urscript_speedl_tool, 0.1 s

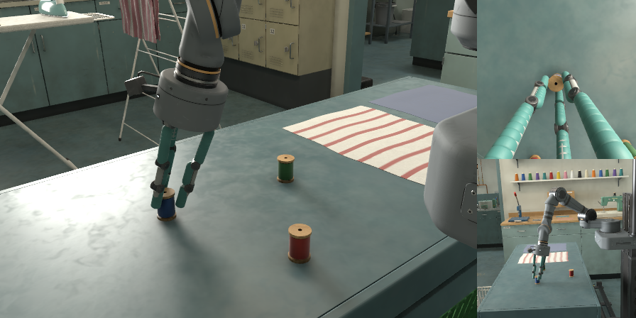R -126 356 654, -30 95 2, -43 -16 89, 32. Camera 395, -1 41 91, 100 3 0

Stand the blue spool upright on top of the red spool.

speedl(in_tool([0.013, 0.010, -0.052, 0.00, 0.00, 0.00]), a=5)
rq_move(254)
